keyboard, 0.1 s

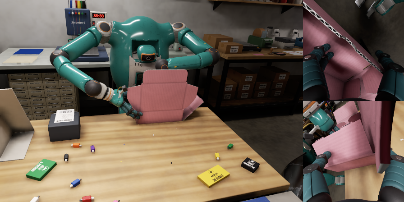R -44 481 966, 82 47 33, 15 38 -91, 113, tips 0 -65 145, 12 62 147, -12 67 146. L 79 543 1084, 3 100 1, 58 -2 81, 108, tips 0 64 145, 12 -63 146, -12 -59 148. Base. Camera 564, 2 43 90, 100 -5 0

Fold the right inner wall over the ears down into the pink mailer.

R> d2 f3 w1 k4 e1 x7 thumb 0 4 1 index 0 -3 1 L> z4 middle 0 -2 -2
